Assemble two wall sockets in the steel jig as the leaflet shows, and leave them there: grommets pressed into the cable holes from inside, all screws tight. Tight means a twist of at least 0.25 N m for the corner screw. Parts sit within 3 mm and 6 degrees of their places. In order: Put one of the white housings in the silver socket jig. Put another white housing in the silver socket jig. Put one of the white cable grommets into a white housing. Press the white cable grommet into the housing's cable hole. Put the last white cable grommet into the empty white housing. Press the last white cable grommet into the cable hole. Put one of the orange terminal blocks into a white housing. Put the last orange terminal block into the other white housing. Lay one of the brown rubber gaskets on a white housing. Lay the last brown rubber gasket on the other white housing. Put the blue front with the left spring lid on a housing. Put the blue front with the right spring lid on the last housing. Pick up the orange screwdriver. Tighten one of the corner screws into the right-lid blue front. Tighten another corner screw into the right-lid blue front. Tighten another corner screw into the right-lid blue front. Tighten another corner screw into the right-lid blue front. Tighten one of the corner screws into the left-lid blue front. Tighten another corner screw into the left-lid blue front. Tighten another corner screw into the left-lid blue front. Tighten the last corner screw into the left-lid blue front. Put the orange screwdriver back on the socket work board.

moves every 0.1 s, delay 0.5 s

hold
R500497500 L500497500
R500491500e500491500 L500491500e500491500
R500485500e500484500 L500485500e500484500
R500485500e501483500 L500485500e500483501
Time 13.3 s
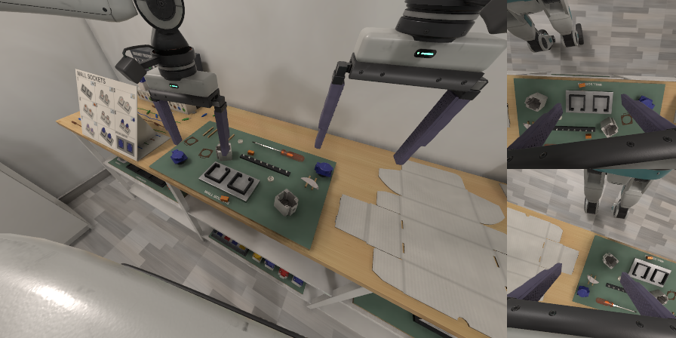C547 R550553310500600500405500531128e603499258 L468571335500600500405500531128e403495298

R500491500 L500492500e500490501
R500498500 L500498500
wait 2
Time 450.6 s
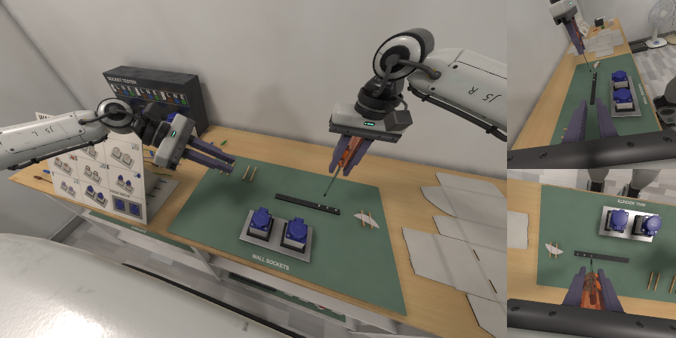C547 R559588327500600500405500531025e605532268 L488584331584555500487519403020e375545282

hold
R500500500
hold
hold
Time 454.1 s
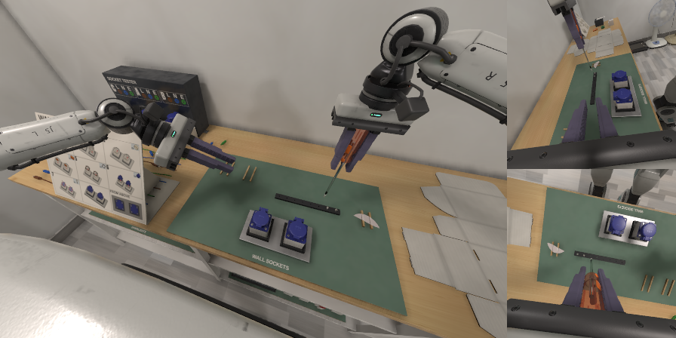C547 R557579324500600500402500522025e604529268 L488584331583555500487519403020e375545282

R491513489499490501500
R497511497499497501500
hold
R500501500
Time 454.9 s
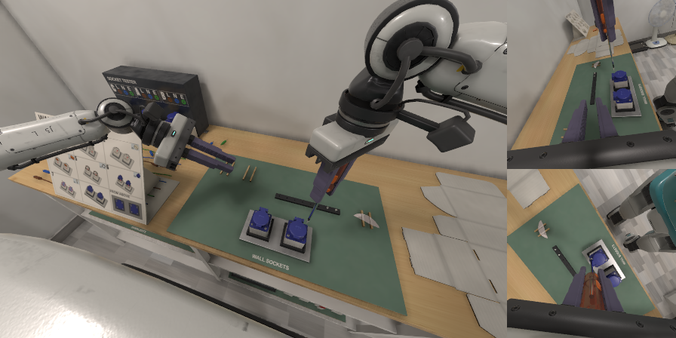C547 R538577302500600500414500449025e604524268 L488584331583555500487519403020e375545282

R501508500
R501510500
R500509500
R500507500
R500506500
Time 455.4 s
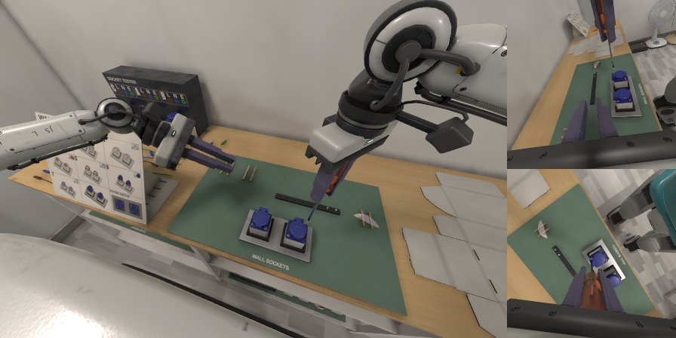C547 R538577302500600500414500450025e604525268 L488584331584555500487519403020e375545282

R500505500
R500504500
R500503500
R500503500
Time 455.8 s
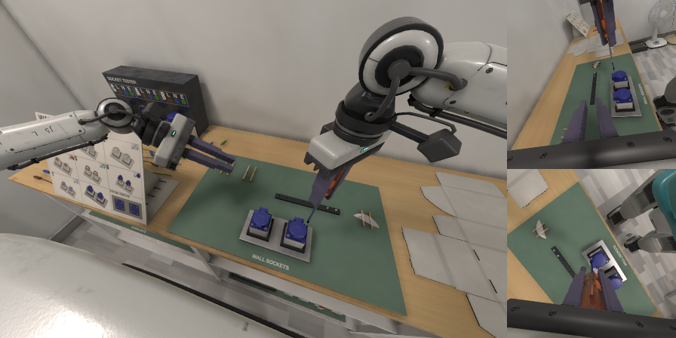C547 R539581302500600500414500450025e604527268 L488584331584555500487519403020e375545282

hold
hold
R500505500
R500506500500505500500
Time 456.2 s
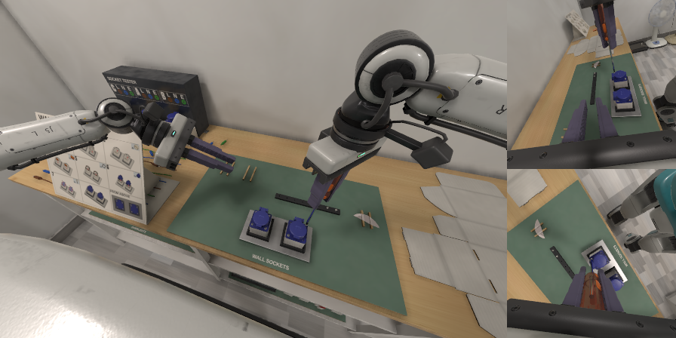C547 R539583302500600500414500450025e605528268 L488584331584555500487519403020e375545282

R500505500500525500500
R501506500500547500500e502496498
R501506500499558500500
R502506500499561501500
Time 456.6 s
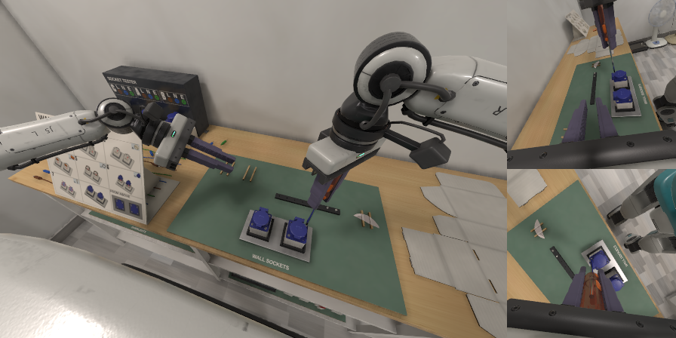C547 R539584302500600500414500450025e605528268 L488584331584555500487519403020e375545282

R502506500499561501500
R501506500499561501500
R501506500499561500500
R500506500499561500500e501494498
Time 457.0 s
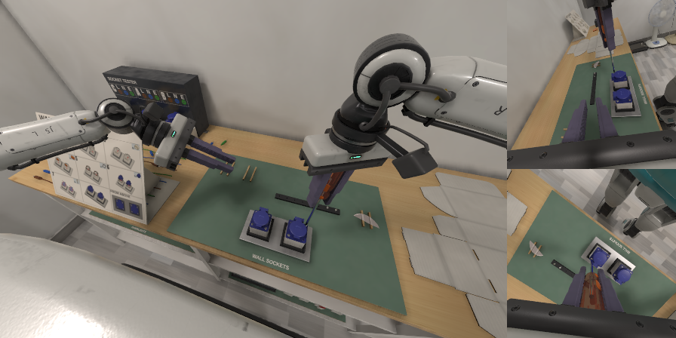C547 R539584302500600500400500494025e605527268 L488584331584555500487519403020e375545282

R500506500499561500500e501493498
R500506500499561500500e501494498
R500506500499561501500
R500506500499561501500
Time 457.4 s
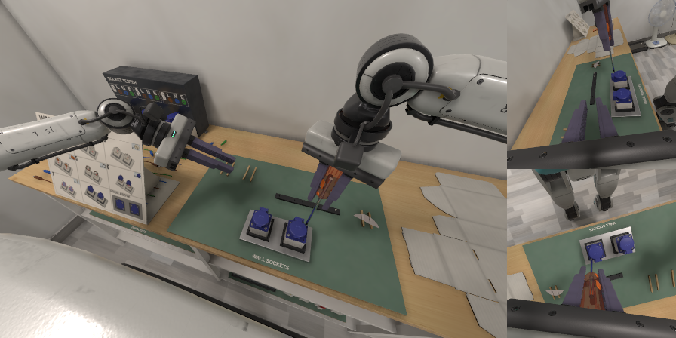C547 R539584302499600500433500575025e605525267 L488584331584555500487519403020e375545282

R500506500499561500500
R500506500499561500500
R500506500499561500500
R500506500500561500500e501492497
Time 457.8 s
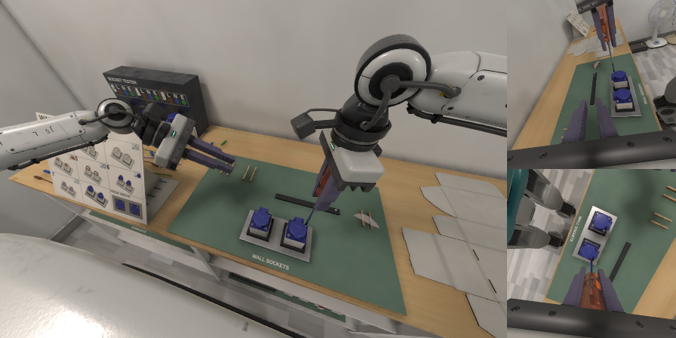C547 R539584302500600499517501599025e605522266 L488584331584555500487519403020e375545282

R500506500500561500500e500491497
R500506501499561500500e500492497
R500506501499562500500e499492498
R500506501500561500500e500492497
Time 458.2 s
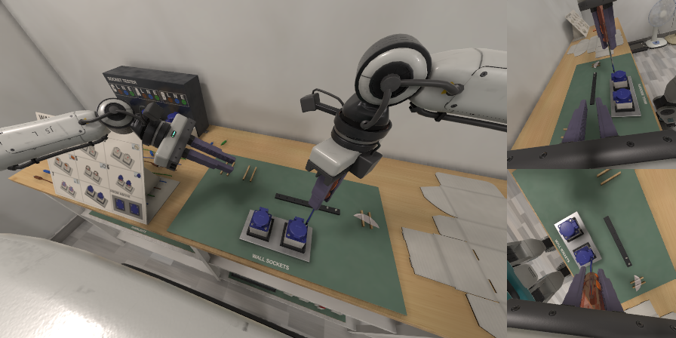C547 R539584302499600499588501548025e605519266 L488584331584555500487519403020e375545282

R500506500500561500500e499492497
R501506501500557500500e499492497
R501506501500536500500
R501506501500514500500
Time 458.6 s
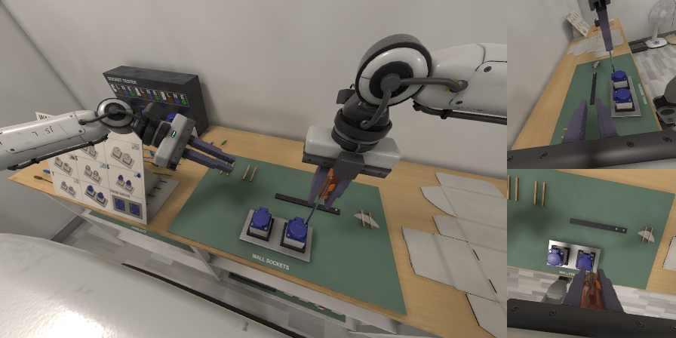C547 R539584302499600499592501461025e605515265 L488584331584555500487519403020e375545282

hold
hold
R499503500
R499500500501497499500
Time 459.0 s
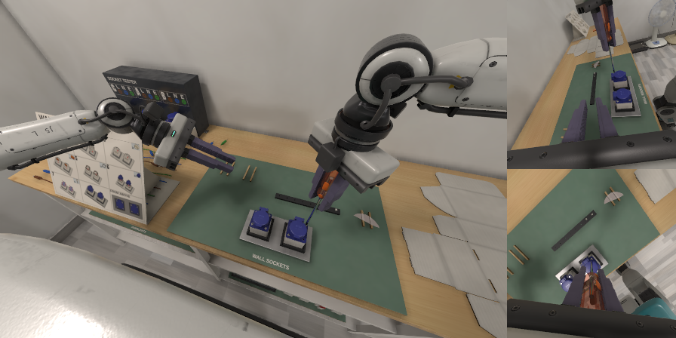C547 R539584302499600500534500406025e604510263 L488584331584555500487519403020e375545282

R499499500501476499500
R499499500501453499500
R500499500500443500500
R500500500500441500500
R501500500500441500500
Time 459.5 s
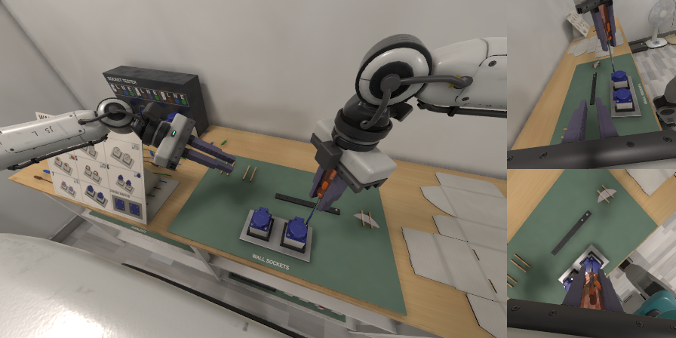C547 R539584302499600500529500404025e604510263 L488584331584555500487519403020e375545282

R500500499500441500500e502507501
R500500500500440500500
R500500500500440500500
R500500500500441500500
